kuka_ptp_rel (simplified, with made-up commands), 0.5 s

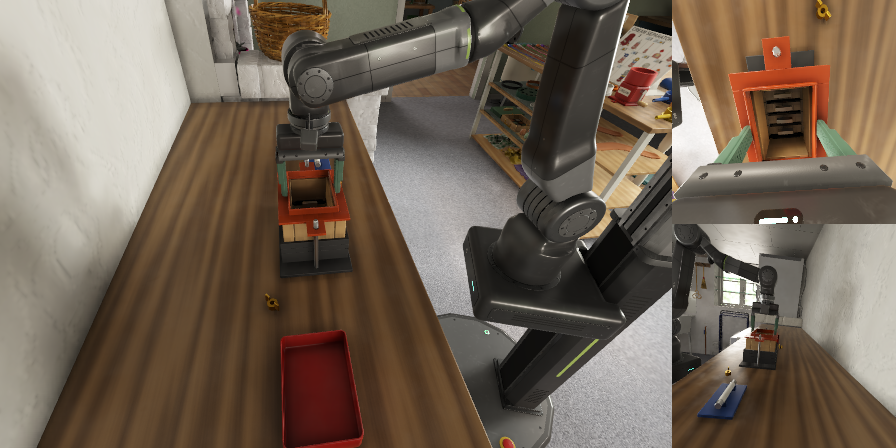R joints -19 29 74 0 76 91, 560 103 127, 0 0 -100, 95 31 0, 90. Torso joints 462. Base. Camera 435 614 502, 11 -74 -67, -98 -17 3

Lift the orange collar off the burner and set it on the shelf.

PTP_REL {A1 0.02, A2 -1.45, A3 -3.55, A4 -0.02, A5 5.03, A6 0.00}
GRIP(79.6)
